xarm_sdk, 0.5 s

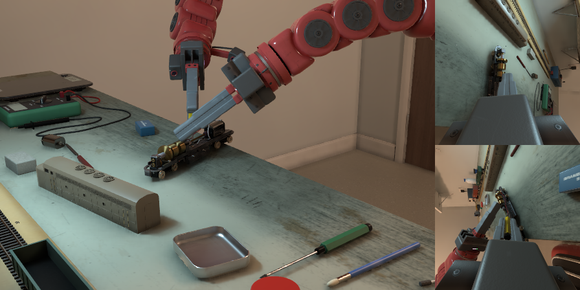R 533 -280 907, 50 74 -46, -26 -38 -89, 10. L 593 -211 900, 74 -37 -56, 34 -52 78, 0. Camera 991 447 1140, -54 -78 -32, -82 58 -3
right.set_servo_cartesian([533.1, -279.6, 907.2, -117.1, -0.1, -34.3])
right.set_gripper_position(105)
left.set_servo_cartesian([592.9, -211.1, 900.2, 125.7, -14.8, 52.8])
left.set_gripper_position(0)

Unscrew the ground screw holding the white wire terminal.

right.set_servo_cartesian([553.2, -288.8, 912.8, -121.7, -0.4, -18.5])
right.set_gripper_position(6)
left.set_servo_cartesian([592.4, -211.1, 895.0, 126.5, -14.6, 52.5])
